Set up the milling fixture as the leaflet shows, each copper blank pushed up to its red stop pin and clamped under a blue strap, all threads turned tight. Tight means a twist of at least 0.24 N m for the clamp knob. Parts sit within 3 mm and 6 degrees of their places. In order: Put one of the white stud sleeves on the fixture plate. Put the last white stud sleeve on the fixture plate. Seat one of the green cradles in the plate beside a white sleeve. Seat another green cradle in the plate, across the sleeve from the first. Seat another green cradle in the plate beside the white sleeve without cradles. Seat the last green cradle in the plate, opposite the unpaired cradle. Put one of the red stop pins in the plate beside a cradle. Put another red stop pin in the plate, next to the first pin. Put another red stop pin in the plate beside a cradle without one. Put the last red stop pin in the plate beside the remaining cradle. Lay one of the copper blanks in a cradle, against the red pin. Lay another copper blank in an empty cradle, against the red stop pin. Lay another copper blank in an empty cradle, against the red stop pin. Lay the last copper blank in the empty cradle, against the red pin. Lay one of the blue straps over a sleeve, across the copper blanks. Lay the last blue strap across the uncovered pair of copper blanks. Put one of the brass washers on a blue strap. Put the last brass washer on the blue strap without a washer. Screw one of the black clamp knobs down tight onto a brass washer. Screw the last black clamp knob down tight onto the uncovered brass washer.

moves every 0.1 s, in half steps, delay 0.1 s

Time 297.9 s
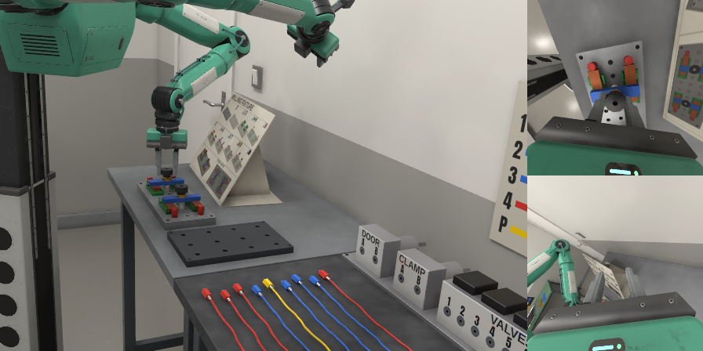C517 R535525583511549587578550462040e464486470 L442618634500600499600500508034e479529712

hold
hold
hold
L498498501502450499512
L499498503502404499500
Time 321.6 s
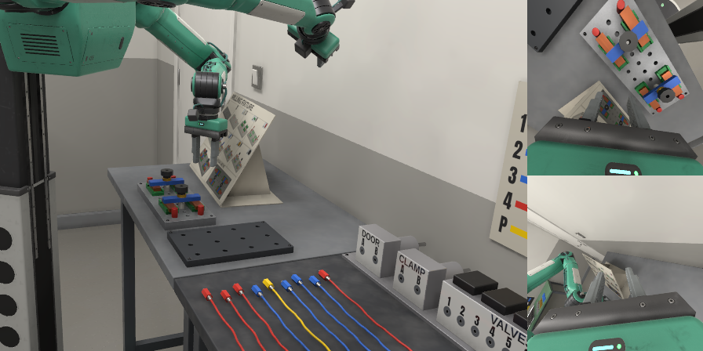C517 R535525583511549587578550462040e464486470 L476604620500600500409500542046e468547711

L591498458499482498500
L587498460499482498500
L582498462500484500500
L565498469500488500500
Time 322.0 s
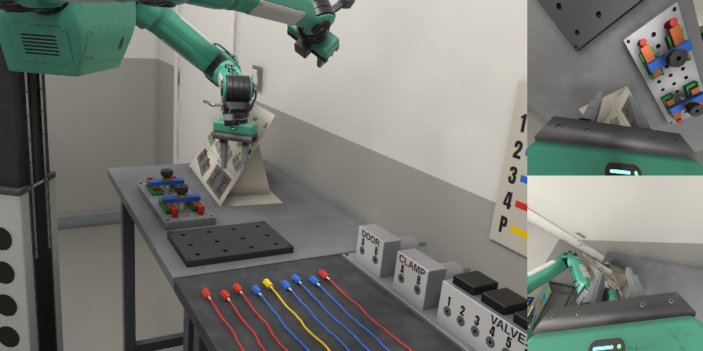C517 R536525583511549587578550462040e464486470 L494604612500600500405500530046e473547703

L549496478499490498500
L524498490
L505498498
hold
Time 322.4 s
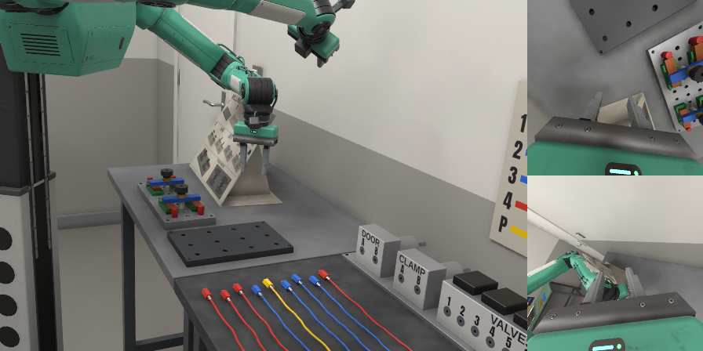C517 R536525583511549587578550462040e464486470 L505604607500600500403500523046e478548696

hold
hold
hold
L498500501
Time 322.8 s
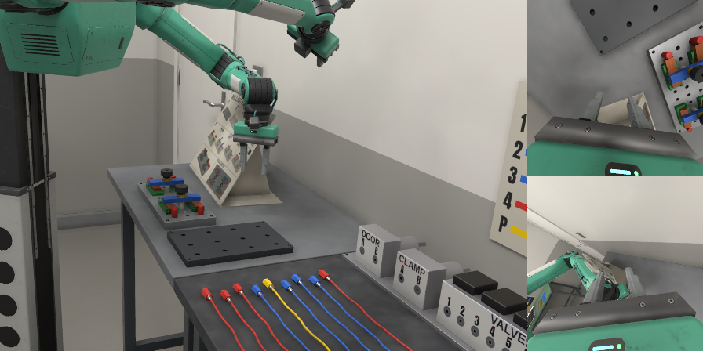C517 R535525583511549587578550462040e464486470 L505604607500600500403500523046e478548696

hold
hold
hold
hold
